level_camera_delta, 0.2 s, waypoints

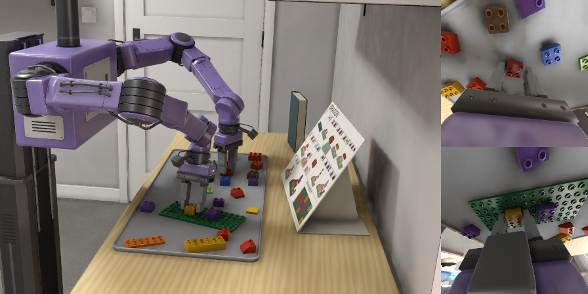R -59 623 1388, -8 98 -19, 91 0 -42, 37. L 41 620 1698, 0 100 0, -63 0 -78, 42. Base. Camera 655, 1 31 95, 100 -3 0

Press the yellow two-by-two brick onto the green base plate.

R500502500500500501504 L501511500500500500500 B500500500
